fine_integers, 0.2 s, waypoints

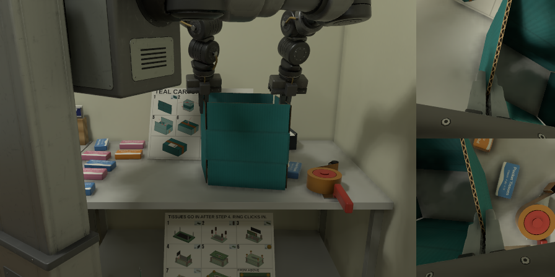R 636 -201 245, 22 19 -96, 63 -77 -1, 3. L 532 41 244, 23 18 -96, 63 -77 1, 3. Base. Camera -476 -638 517, 80 52 -30, 55 -84 -1
63643,-20129,24547,-28308,-10100,-4204,299,53201,4127,24409,-28415,-10174,-4350,287,0,0,0

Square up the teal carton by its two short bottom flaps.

65635,-19124,24523,-28904,-8931,-4292,36,51754,3436,24489,-28915,-8791,-4420,30,1,0,-3
